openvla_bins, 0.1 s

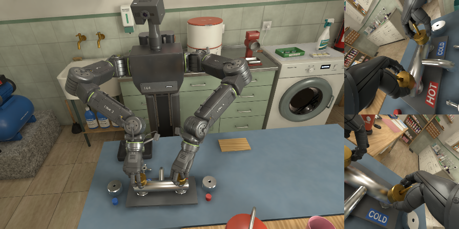R -122 240 796, 6 82 57, -11 57 -81, 36, tips 11 15 104, 20 64 105, 4 63 105, -9 36 47, -18 35 43. L 29 232 792, 6 82 58, 58 -50 64, 37, tips 10 -14 104, 21 -63 105, 5 -64 105, -9 -35 47, -18 -34 43. Base. Camera 735, -6 -82 -57

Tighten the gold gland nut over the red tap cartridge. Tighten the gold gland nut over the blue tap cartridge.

128 128 128 128 128 128 67 128 128 128 128 128 128 128 128 128 128 128 128 128 128 128 128 128 128 128 128 128 69 128 128 128 128 128 128 128 128 128 128 128 128 128 128 128 128 128 128
